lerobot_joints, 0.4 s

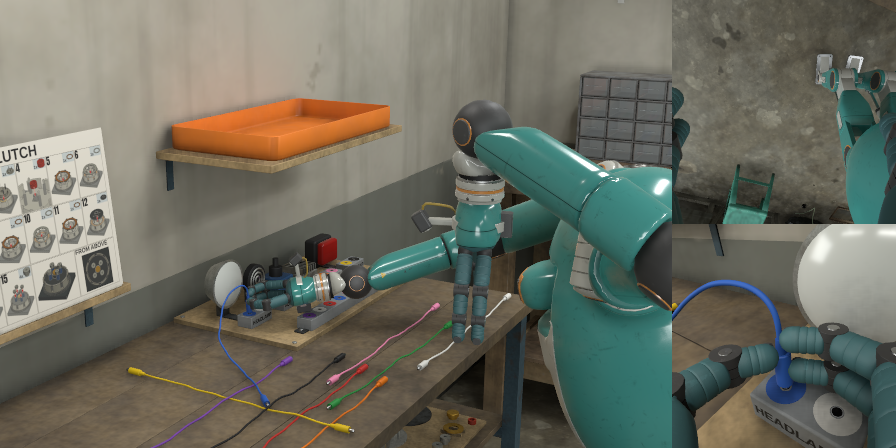R joints 62 49 -53 61 -97 -9 -102, 772 -265 68, 93 32 -15, 33 -95 -2, 3, tips 0 -12 130, 12 6 131, -12 10 132. L joints 113 126 -60 134 -50 107 -48, 232 371 325, 0 0 -100, 0 -100 0, 126, tips 0 75 145, 12 -74 147, -12 -74 147. Torso joints 446. Base. Camera 121 1523 752, 24 -93 -26, -97 -25 0
{"right_j1.pos": 61.6, "right_j2.pos": 48.9, "right_j3.pos": -53.3, "right_j4.pos": 60.7, "right_j5.pos": -97.2, "right_j6.pos": -8.8, "right_j7.pos": -102.1, "right_grip.pos": 2, "right_thumb_x.pos": 0.0, "right_thumb_y.pos": -12.1, "right_thumb_z.pos": 130.3, "right_index_x.pos": 11.5, "right_index_y.pos": 5.7, "right_index_z.pos": 130.8, "right_middle_x.pos": -11.5, "right_middle_y.pos": 9.9, "right_middle_z.pos": 132.0, "left_j1.pos": 113.1, "left_j2.pos": 125.6, "left_j3.pos": -59.7, "left_j4.pos": 134.2, "left_j5.pos": -50.3, "left_j6.pos": 106.6, "left_j7.pos": -48.4, "left_grip.pos": 100, "left_thumb_x.pos": 0.0, "left_thumb_y.pos": 75.1, "left_thumb_z.pos": 145.4, "left_index_x.pos": 11.5, "left_index_y.pos": -74.0, "left_index_z.pos": 146.6, "left_middle_x.pos": -11.5, "left_middle_y.pos": -74.0, "left_middle_z.pos": 146.6, "t1.pos": 445.8, "forward.pos": 0.0, "left.pos": 0.0, "turn_left.pos": 0.0}

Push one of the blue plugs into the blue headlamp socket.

{"right_j1.pos": 63.8, "right_j2.pos": 47.9, "right_j3.pos": -60.2, "right_j4.pos": 56.3, "right_j5.pos": -102.1, "right_j6.pos": -13.0, "right_j7.pos": -93.1, "right_grip.pos": 0, "right_thumb_x.pos": 0.0, "right_thumb_y.pos": 9.9, "right_thumb_z.pos": 113.3, "right_index_x.pos": 11.5, "right_index_y.pos": -12.3, "right_index_z.pos": 118.8, "right_middle_x.pos": -11.5, "right_middle_y.pos": -11.0, "right_middle_z.pos": 118.1, "left_j1.pos": 113.1, "left_j2.pos": 125.0, "left_j3.pos": -59.5, "left_j4.pos": 133.8, "left_j5.pos": -50.4, "left_j6.pos": 106.7, "left_j7.pos": -48.1, "left_grip.pos": 100, "left_thumb_x.pos": 0.0, "left_thumb_y.pos": 75.1, "left_thumb_z.pos": 145.4, "left_index_x.pos": 11.5, "left_index_y.pos": -74.0, "left_index_z.pos": 146.6, "left_middle_x.pos": -11.5, "left_middle_y.pos": -74.0, "left_middle_z.pos": 146.6, "t1.pos": 444.9, "forward.pos": 0.0, "left.pos": 0.3, "turn_left.pos": 0.0}
